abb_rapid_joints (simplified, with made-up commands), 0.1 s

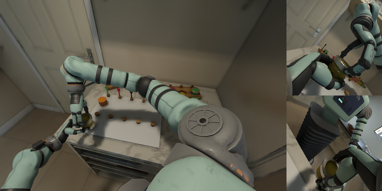R joints 63 39 -41 84 152 -129 -33, 439 -121 184, 0 0 -100, -71 71 0, 52, tips 12 7 104, 18 71 105, 3 71 105. L joints 38 14 -40 78 126 -44 21, 439 -122 148, -50 -87 -3, -87 50 0, 43, tips 12 -12 104, 18 -68 105, 3 -67 105. Torso joints 332. Base. Head -48 41. Camera 75 -63 588, 47 -56 -68, -74 -67 4
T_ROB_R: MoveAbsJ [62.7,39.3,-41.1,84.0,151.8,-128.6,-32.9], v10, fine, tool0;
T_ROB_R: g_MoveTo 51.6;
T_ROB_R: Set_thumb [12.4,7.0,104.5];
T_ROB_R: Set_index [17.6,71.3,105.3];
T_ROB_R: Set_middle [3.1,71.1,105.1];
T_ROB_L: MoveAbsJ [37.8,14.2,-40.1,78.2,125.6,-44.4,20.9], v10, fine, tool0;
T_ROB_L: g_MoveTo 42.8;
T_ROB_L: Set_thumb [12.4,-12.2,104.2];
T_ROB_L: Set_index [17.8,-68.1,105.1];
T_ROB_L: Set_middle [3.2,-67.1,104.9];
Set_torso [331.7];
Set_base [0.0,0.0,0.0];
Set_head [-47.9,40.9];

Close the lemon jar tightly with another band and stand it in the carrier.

T_ROB_R: MoveAbsJ [58.3,41.7,-37.0,90.3,142.1,-117.9,-25.6], v300, fine, tool0;
T_ROB_R: g_MoveTo 36.7;
T_ROB_R: Set_thumb [13.7,30.0,101.5];
T_ROB_R: Set_index [17.0,56.9,104.2];
T_ROB_R: Set_middle [4.6,64.0,104.1];
T_ROB_L: MoveAbsJ [37.8,14.2,-40.1,78.3,125.5,-44.3,21.0], v10, fine, tool0;
T_ROB_L: g_MoveTo 28.0;
T_ROB_L: Set_thumb [14.4,-34.6,99.2];
T_ROB_L: Set_index [17.6,-53.4,103.1];
T_ROB_L: Set_middle [4.1,-58.3,103.1];
Set_base [0.0,-0.1,0.0];
